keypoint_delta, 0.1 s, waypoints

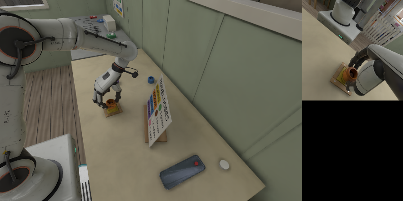R -204 569 520, 1 100 0, -86 1 -52, 49, tips 18 31 176, 35 99 177, 8 103 178, -14 61 79, -31 59 72. Base. Camera 625, 3 72 69, 100 -4 0

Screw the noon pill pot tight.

R503470504509499508490499495t502494500i499507500m500504500r500498505l500498505 B500501500
